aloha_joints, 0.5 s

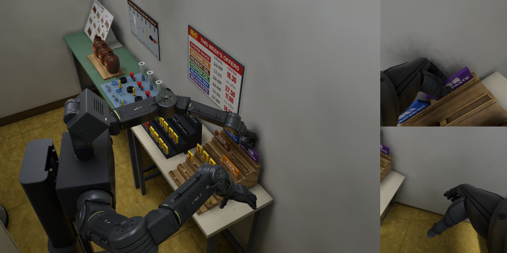R joints -29 134 41 109 97 -56 54, 528 -227 406, 0 0 -100, 100 0 0, 81, tips 13 -10 103, 18 89 104, 3 90 105, -11 90 102, -24 88 86. L joints 93 23 -106 54 72 -52 64, 735 192 208, 5 -13 -99, -94 -35 0, 8, tips 12 -25 105, 13 -54 105, 5 -37 62, -9 -34 56, -18 -33 50. Torso joints 741. Base. Camera 251 -849 1344, 14 73 -67, 98 -19 0
[1.628, 0.410, -1.856, 0.939, 1.265, -0.914, 1.120, 0.10, 0.012, -0.025, 0.105, 0.013, -0.054, 0.105, 0.005, -0.037, 0.062, -0.009, -0.034, 0.056, -0.018, -0.033, 0.050, -0.500, 2.330, 0.723, 1.910, 1.697, -0.984, 0.936, 1.00, 0.013, -0.010, 0.103, 0.018, 0.089, 0.104, 0.003, 0.090, 0.105, -0.011, 0.090, 0.102, -0.024, 0.088, 0.086, 0.741, 0.000, 0.000, 0.000]

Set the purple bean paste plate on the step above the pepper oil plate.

[1.611, 0.408, -1.860, 0.936, 1.251, -0.898, 1.133, 0.00, 0.012, -0.034, 0.105, 0.014, -0.043, 0.106, 0.005, -0.037, 0.061, -0.009, -0.034, 0.056, -0.018, -0.033, 0.049, -0.501, 2.330, 0.722, 1.911, 1.695, -0.982, 0.937, 1.00, 0.013, -0.010, 0.103, 0.018, 0.089, 0.104, 0.003, 0.090, 0.105, -0.011, 0.090, 0.102, -0.024, 0.088, 0.086, 0.742, 0.000, 0.000, 0.000]
